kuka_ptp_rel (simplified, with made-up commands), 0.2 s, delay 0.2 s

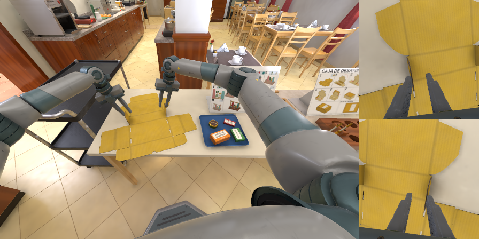R joints 83 23 -85 71 -87 79 -134, 725 -76 92, -1 26 -96, 2 -96 -26, 32. L joints 81 30 -82 76 92 -81 45, 720 150 91, 1 -25 -97, 3 -97 25, 32. Torso joints 643. Base. Head -15 48. Camera 130 -21 606, 64 -18 -74, -27 -96 0

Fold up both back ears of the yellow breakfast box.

R: PTP_REL {A1 -2.50, A2 -0.52, A3 1.25, A4 -0.68, A5 0.71, A6 -3.05, A7 -1.45}
L: PTP_REL {A1 -2.16, A2 -0.46, A3 0.56, A4 -0.24, A5 0.82, A6 3.59, A7 -1.05}
L: GRIP(31.6)
